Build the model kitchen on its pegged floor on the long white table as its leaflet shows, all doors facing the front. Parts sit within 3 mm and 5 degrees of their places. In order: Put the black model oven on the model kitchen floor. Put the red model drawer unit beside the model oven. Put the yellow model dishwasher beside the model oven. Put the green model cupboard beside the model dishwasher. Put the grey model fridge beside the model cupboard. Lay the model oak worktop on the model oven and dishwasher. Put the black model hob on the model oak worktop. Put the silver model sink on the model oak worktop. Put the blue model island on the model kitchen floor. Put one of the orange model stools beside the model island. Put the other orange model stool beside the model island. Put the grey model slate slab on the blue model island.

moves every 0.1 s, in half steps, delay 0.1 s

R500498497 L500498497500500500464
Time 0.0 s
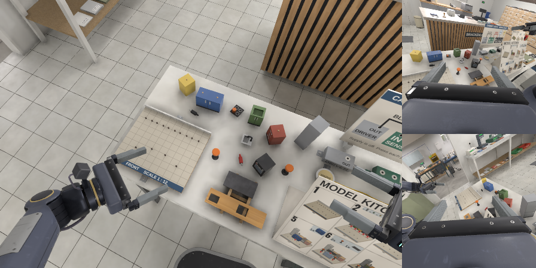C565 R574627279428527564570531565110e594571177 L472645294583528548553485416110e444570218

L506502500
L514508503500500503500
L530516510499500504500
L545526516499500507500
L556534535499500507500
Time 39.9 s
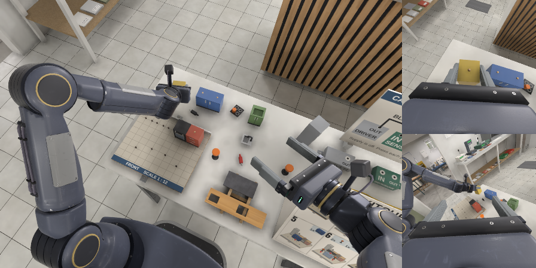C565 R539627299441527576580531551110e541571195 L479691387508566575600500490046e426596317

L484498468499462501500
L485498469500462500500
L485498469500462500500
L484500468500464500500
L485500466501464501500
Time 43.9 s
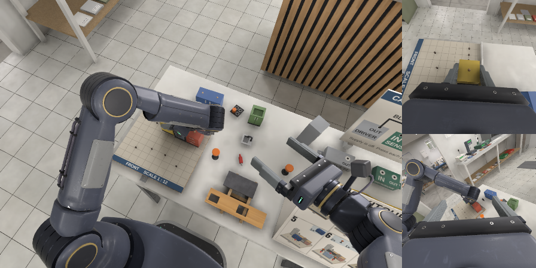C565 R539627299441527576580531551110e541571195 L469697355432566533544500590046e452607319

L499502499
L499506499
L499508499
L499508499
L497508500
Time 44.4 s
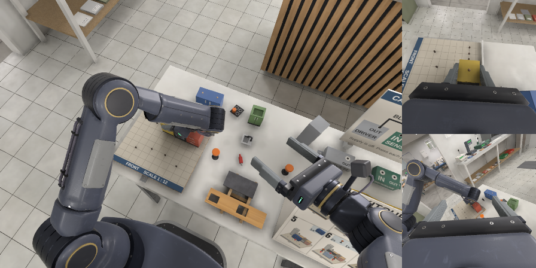C565 R539627299441527576580531551110e541571195 L469699355432566533544500590046e453608320

L497506500
L499502499
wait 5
L499498499
hold
hold
hold
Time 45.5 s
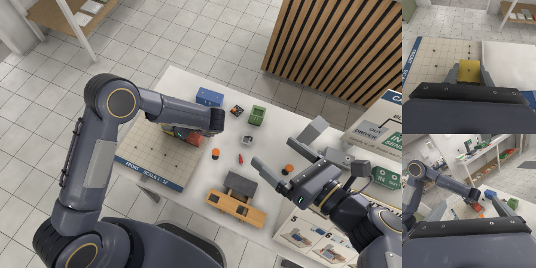C565 R539627299441527576580531551110e541571195 L469700355432566533544500590046e453608320

L499500499500500500525
hold
hold
hold
hold
hold
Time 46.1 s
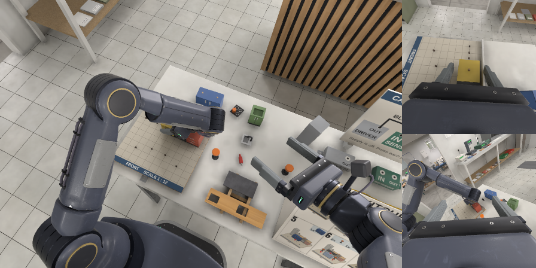C565 R539627299441527576580531551110e541571195 L469700355432566533544501590071e454608320

L500494497
L504486496
L513474493500502500500
L524458493500506500500
L534454494500514500500
L538464501500526500500
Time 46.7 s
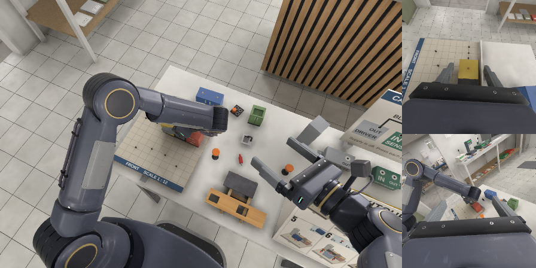C565 R539627299441527576580531551110e541571195 L472695354433566534546501589071e454606318

L537478508500536500500
L537486511500540500500
L536490512500540500500
L536492512500540500500
L536494512500538500500
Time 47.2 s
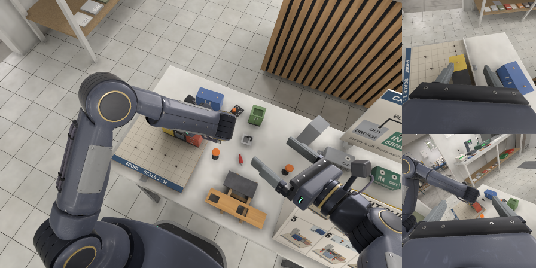C565 R539627299441527576580531551110e541571195 L483689356447566553571501570071e454601314

L537492511501540499500
L537494511501540499500
L535494509500540500500
L535496509500538500500
L535496509500538500500
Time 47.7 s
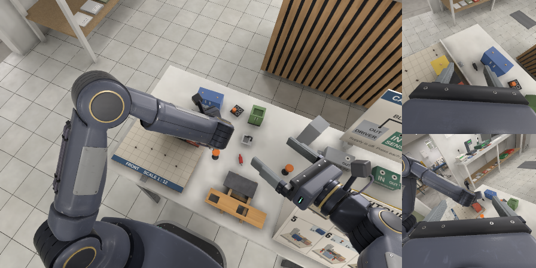C565 R539627299441527576580531551110e541571195 L493688359469566569591501541071e452598312

L535496509500540500500
L535496509501540499500
L534496508501538499500
L534496508500538500500
L535496507500540500500
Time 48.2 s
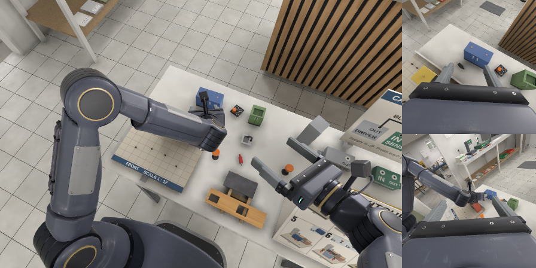C565 R539627299441527576580531551110e541571195 L503687362496565576600501505071e448595312

L535496507501540499500
L535496507500540497500
L534498505499538499500
L534498505500538500500
L535496504500540500500
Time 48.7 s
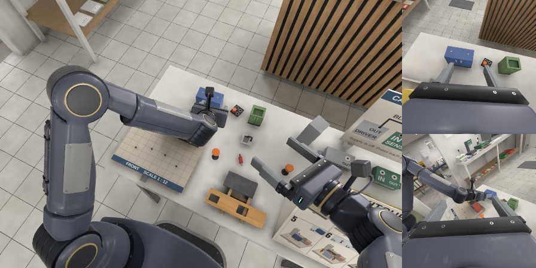C565 R539627299441527576580531551110e541571195 L513686364523566572595501469071e443595314

L535496504501540499500
L535496504501540499500
L533498504500538500500
L533498504500540500500
L534498502499540499500
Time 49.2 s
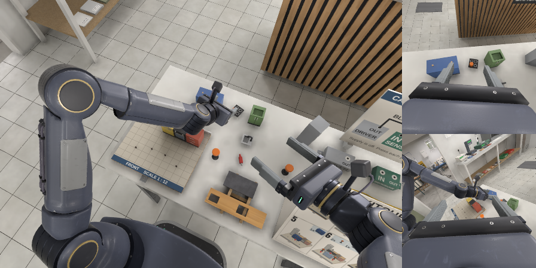C565 R539627299441527576580531551110e541571195 L523686365547565559578501437071e438596316

L533500501499538499500
L533500501501538499500
L531500500501540499500
L531500500500540500500
L533500498499540499500
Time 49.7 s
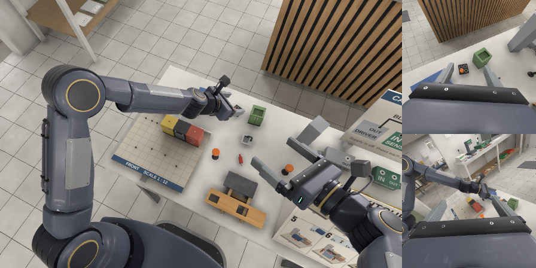C565 R539627299441527576580531551110e541571195 L532686366566565538550501413071e440598317

L534500500499540499500
L530504501500538500500
L530504498501538499500
L530504498501540499500
L527506501500540500500
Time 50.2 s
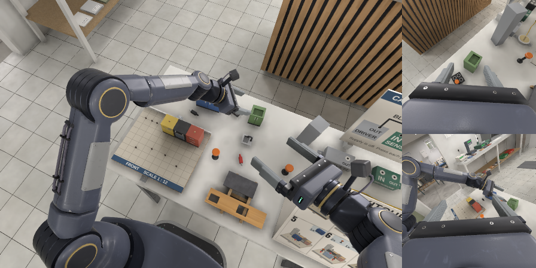C565 R539627299441527576580531551110e541571195 L541687366575565512516501401071e450602317

L528508500500538500500
L525512500499538499500
L523514500499534499500
L520514500500528500500
L516512498501522499500
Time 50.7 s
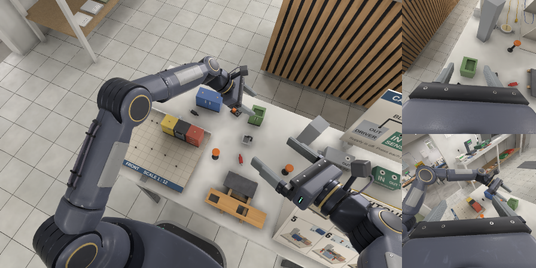C565 R539627299441527576580531551110e541571195 L549690367575565485480500402071e459617322

L510512498501516499500
L504508499500510500500
L501504499500506500500
hold
hold
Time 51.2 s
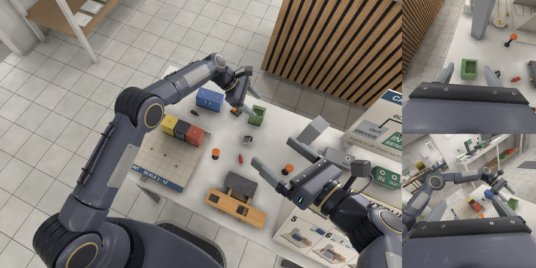C565 R539627299441527576580531551110e541571195 L551693367572565475467500406071e463627324

hold
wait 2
L503508497
L508518494
L515530490
L520536488497500500500
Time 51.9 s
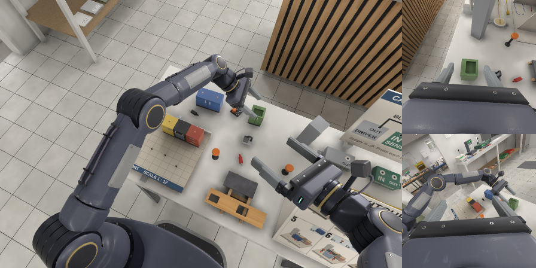C565 R539627299441527576580531551110e541571195 L553696367572565475467501406071e464629324

L518536490
L514528494
L508518494
L504510496
L501504499
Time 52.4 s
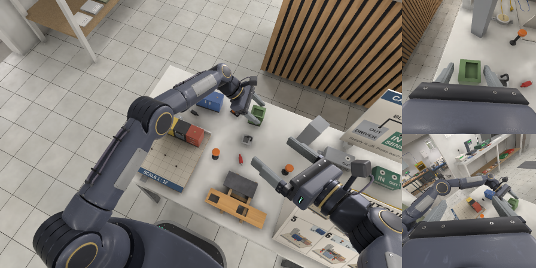C565 R539627299441527576580531551110e541571195 L557704365572565474467499406071e468637324

L499500499
hold
hold
hold
L499498499501500499464
hold
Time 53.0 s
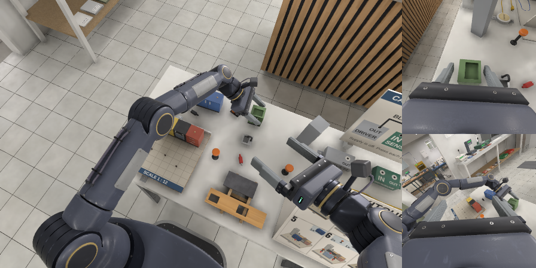C565 R539627299441527576580531551110e541571195 L558705365572565474467499406071e468637324

hold
hold
hold
hold
hold
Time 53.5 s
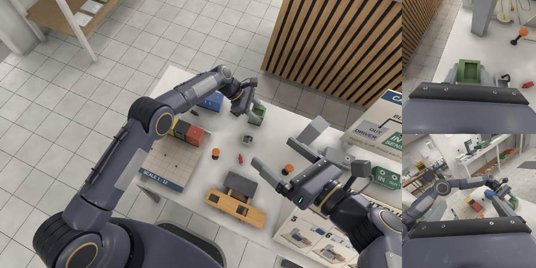C565 R539627299441527576580531551110e541571195 L558705365572564475467500406047e468637324

hold
L499492499
L497484497
L497464497
L499440499
L490418499
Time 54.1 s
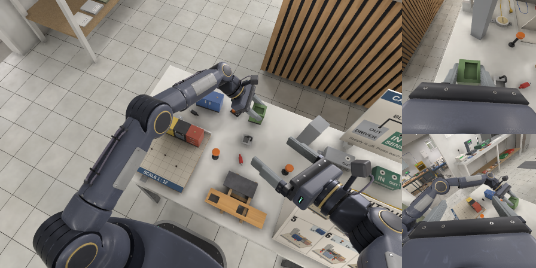C565 R539627299441527576580531551110e541571195 L557700364572564475467500406047e468634324

L479406496
L459408496500502500500
L436418497
L415436498500504500500
L402460497
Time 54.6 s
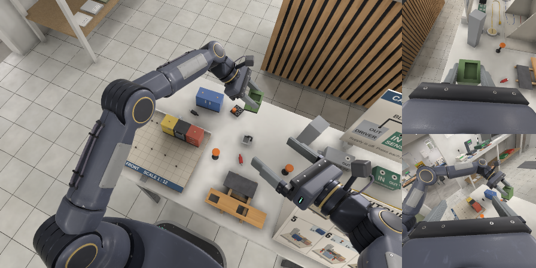C565 R539627299441527576580531551110e541571195 L547677364572564474466500406047e460616321

L395480496499504501500
L390490496499504501500
L391496494500504500500
L391500494500504500500
L391500494500506500500
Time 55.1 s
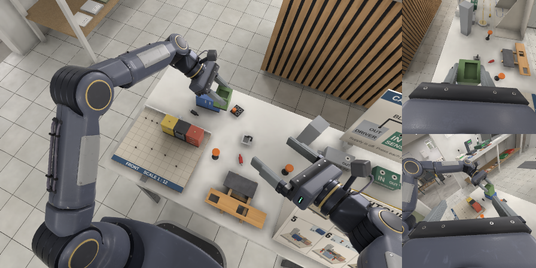C565 R539627299441527576580531551110e541571195 L519673363571565472463500407047e441602320

L392500496
L392498496500504500500
L390498496500504500500
L390500496500504500500
L394500494500504500500
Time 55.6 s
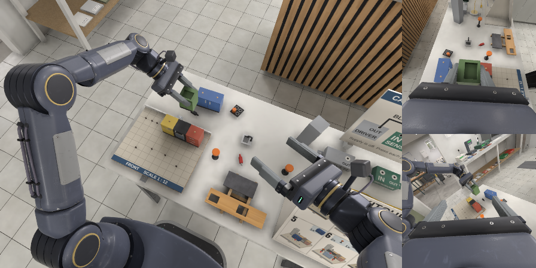C565 R539627299441527576580531551110e541571195 L490673363570564470460501408047e425597317

L395504493499504501500
L394514491499504501500e466500495
L407532493500504500500
L426556490500504500500
L455570486
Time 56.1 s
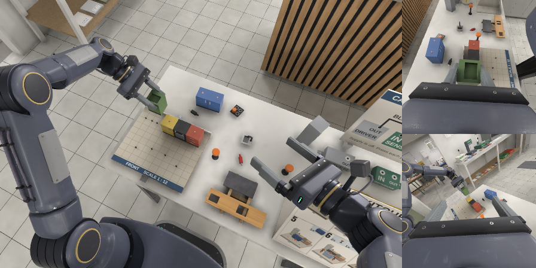C565 R539627299441527576580531551110e541571195 L463679361569565468457501410047e414596316

L486572486
L503564489
L511552491
L510536493
L507524496
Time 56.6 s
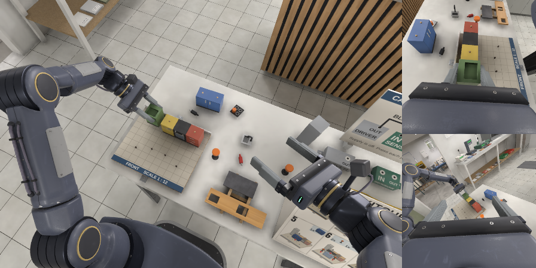C565 R539627299441527576580531551110e541571195 L461696359569565467456500410047e412604321

L503512497
hold
hold
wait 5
L503498497
L506498494
